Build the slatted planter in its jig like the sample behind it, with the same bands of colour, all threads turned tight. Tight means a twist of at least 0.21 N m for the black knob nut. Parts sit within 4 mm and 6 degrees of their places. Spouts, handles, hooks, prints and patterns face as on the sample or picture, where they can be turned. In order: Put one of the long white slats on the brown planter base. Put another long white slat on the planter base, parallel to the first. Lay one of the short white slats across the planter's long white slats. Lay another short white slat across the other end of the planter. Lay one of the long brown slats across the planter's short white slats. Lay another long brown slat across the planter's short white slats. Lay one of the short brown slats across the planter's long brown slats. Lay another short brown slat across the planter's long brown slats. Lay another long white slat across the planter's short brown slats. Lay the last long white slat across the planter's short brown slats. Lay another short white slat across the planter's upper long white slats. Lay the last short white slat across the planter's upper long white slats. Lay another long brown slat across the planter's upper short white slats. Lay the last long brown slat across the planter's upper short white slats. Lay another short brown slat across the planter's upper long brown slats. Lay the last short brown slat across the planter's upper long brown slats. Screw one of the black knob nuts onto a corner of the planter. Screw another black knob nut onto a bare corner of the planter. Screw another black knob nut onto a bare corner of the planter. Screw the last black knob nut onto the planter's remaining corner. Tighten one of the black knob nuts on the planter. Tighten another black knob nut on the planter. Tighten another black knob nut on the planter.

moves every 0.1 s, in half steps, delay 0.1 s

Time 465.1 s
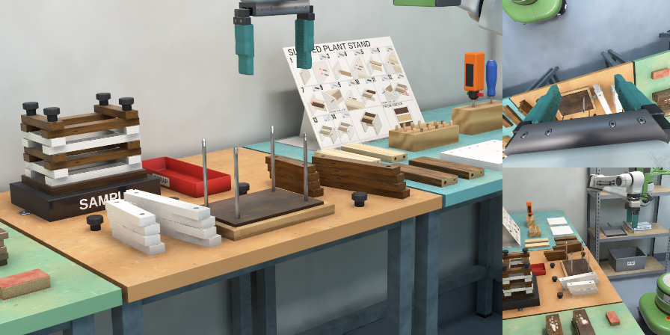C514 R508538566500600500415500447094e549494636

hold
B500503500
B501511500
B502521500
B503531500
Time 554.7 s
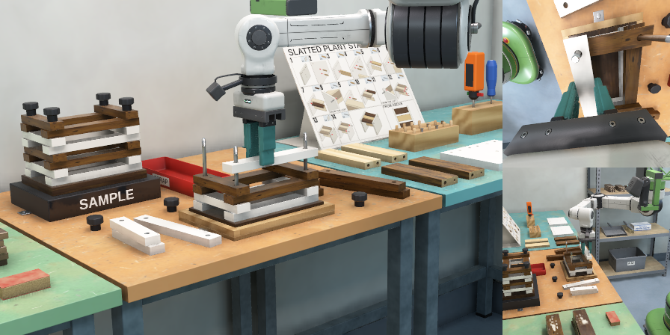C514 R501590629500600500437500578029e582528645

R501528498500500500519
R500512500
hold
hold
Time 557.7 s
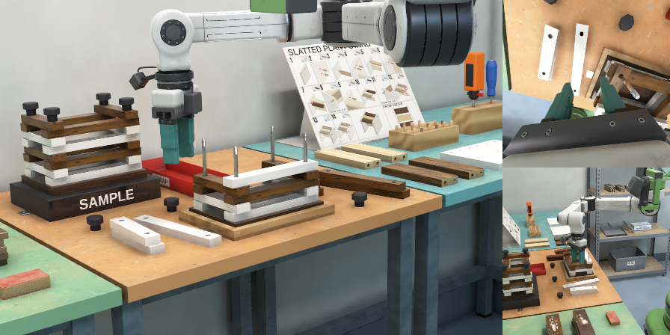C514 R463586624501600500542500591048e543524645

R469556496499538502500
R476558495499536502500
R484552497500526500500
R492540498500514500500
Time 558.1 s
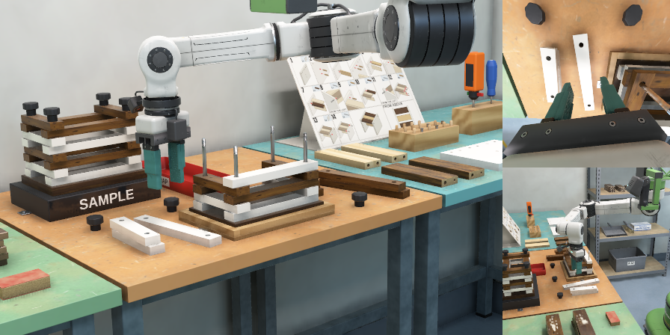C514 R457598623500600500564500577048e537531643

R497522501502506501500
R500508500
hold
hold
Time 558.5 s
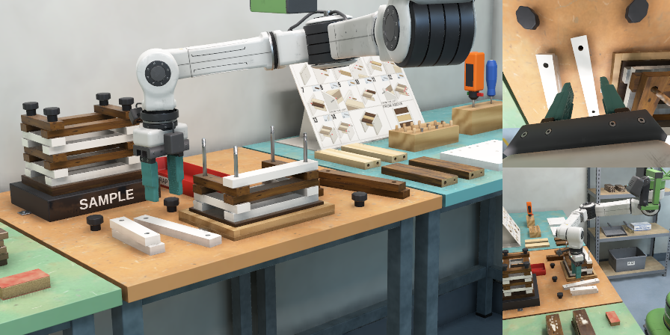C514 R456602623500600500568500574048e536534642

hold
R500516500
R500536500
R500554500
R500562500
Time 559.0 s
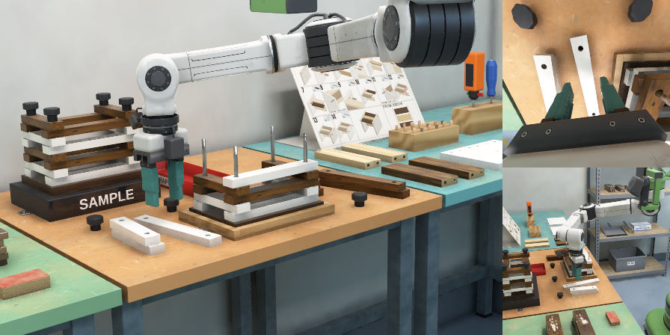C514 R456605623500600500567500574048e536536642

R500554500
R500540500
R500520500
hold
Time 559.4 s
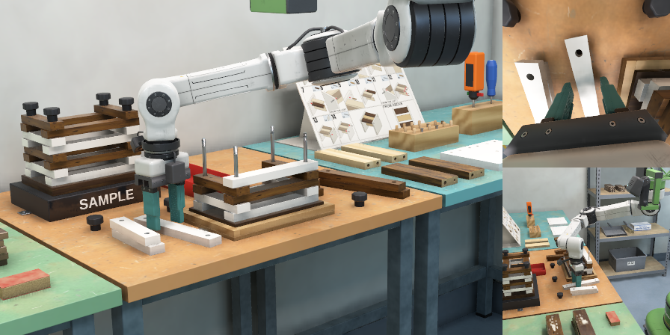C514 R456616623500600500567500574048e535542640

hold
R500498500500500500460
R500498500500500500460
R500498500500500500460
hold
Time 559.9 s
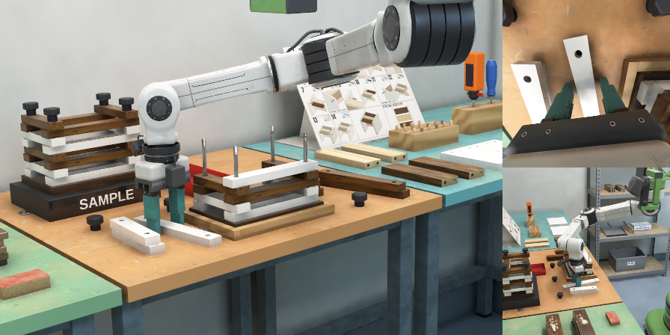C514 R456617623500600500567500574048e535542640

R501500498500500500461
hold
hold
hold
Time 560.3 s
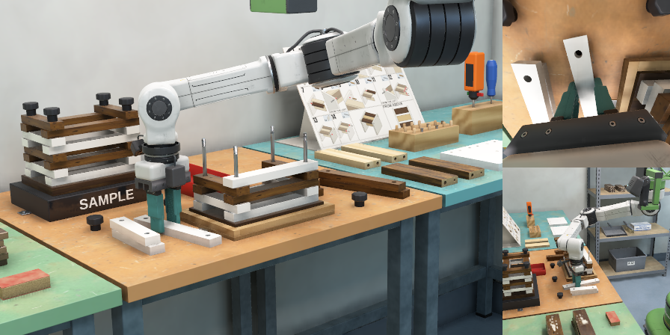C514 R456617623500600500567500574029e535542640

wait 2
R500480500e501496503
R500456500e504484506
R500424500
R500402500
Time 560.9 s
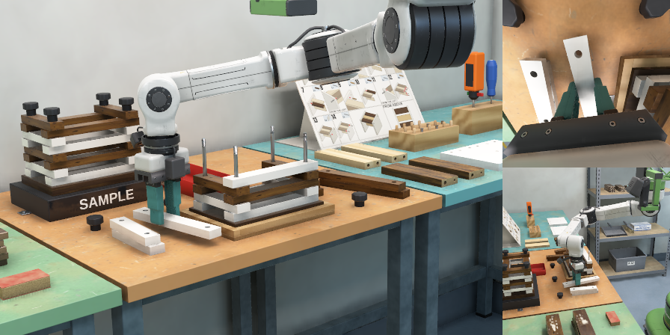C514 R456611623500600500567500574029e535541641

R500390500
R502390501
R502394501498494499500
R501402503498484499500
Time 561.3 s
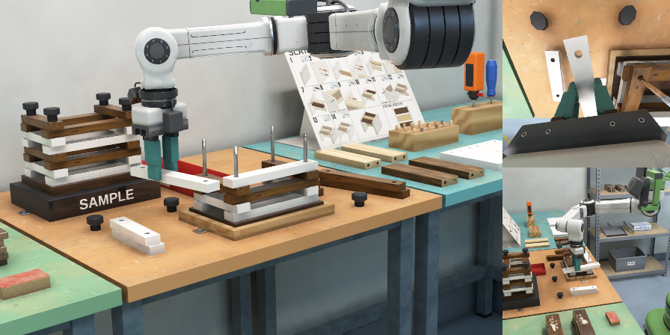C514 R456589623500600500567500574029e536529643

R503418503500474500500
R506434505500466500500
R508442506500462500500
R511444510500460500500
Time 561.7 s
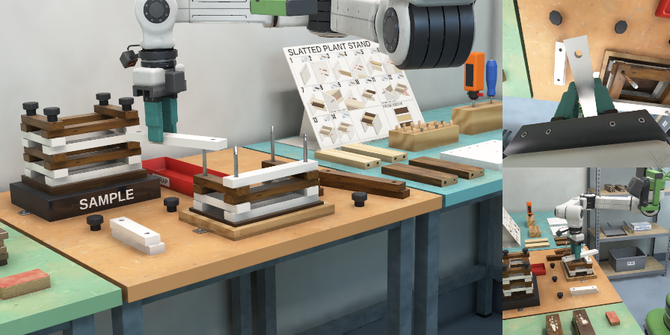C514 R457573624500600500551500586029e537519643

R515446511500460500500
R519448516500462500500
R524450520500462500500
R528456524500462500500
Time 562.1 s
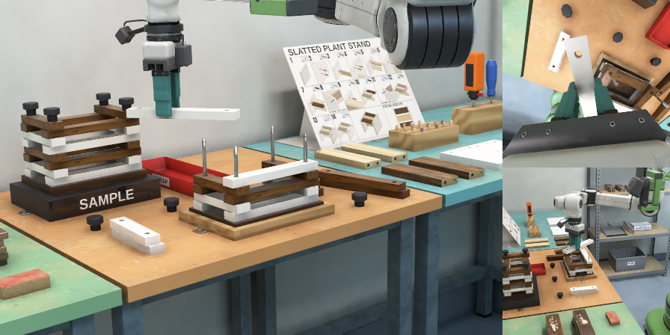C514 R460562627500600500525500597029e540513644

R531464528500462500500
R538470533500462500500
R541480535500460500500
R543490535500460500500e541508508
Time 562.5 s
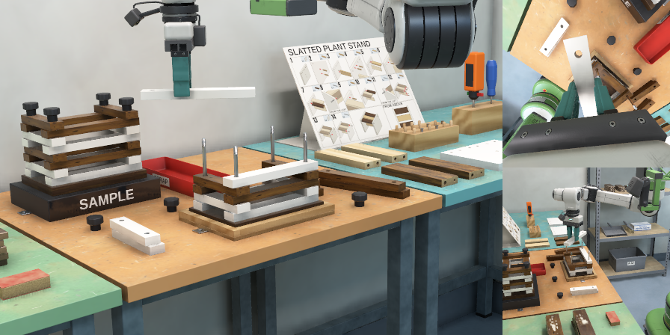C514 R467555633499600500497500600029e547510645

R542500537501462498500
R542508537501462498500
R541516535500462500500
R539522534500462500500
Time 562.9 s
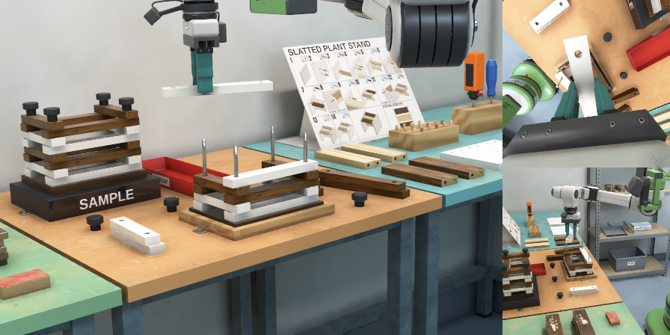C514 R476556640500600500469500595029e556511646

R536530532500462500500
R533538529500462500500
R527554522500468500500
R519566516501474498500
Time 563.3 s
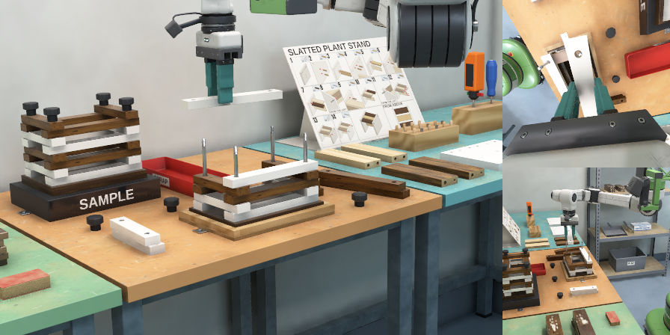C514 R483563647500600500445500583029e564516647

R511562510
R504546502500494500500
R501524498
R500508500
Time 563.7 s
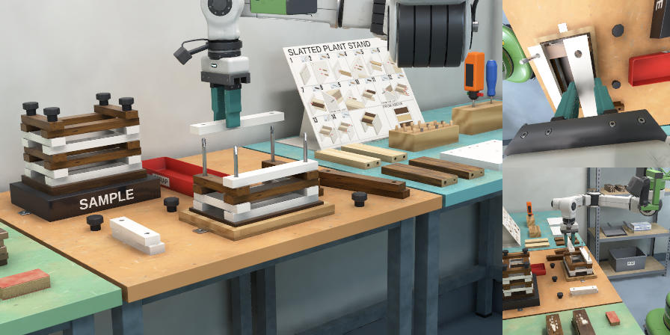C514 R485574648500600500437500578029e567522647

hold
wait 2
R500506500
R500514500
R501522498
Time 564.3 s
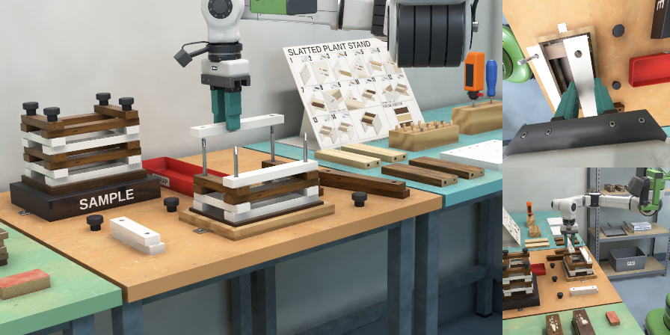C514 R485575648500600500437500578029e568523647

R501526498
R500540500
R500554500
R500562500
